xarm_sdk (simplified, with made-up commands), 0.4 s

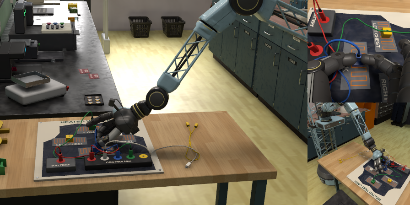R 1030 -60 914, 80 -8 -60, -7 -100 3, 6, tips 0 -16 157, 30 94 177, 0 13 159, -30 94 176. Base. Camera 1180 1562 1701, -20 -91 -36, -98 20 4
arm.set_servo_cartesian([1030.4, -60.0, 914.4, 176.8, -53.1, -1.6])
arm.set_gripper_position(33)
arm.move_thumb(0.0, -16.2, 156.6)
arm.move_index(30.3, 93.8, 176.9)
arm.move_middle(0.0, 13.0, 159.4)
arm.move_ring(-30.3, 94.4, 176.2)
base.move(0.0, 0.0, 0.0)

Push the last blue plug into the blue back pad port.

arm.set_servo_cartesian([1031.9, -59.8, 900.6, 176.8, -53.0, -1.7])
arm.set_gripper_position(0)
arm.move_thumb(0.0, -4.7, 150.6)
arm.move_index(30.3, 94.0, 176.8)
arm.move_middle(0.0, -6.6, 148.2)
arm.move_ring(-30.3, 94.0, 176.9)
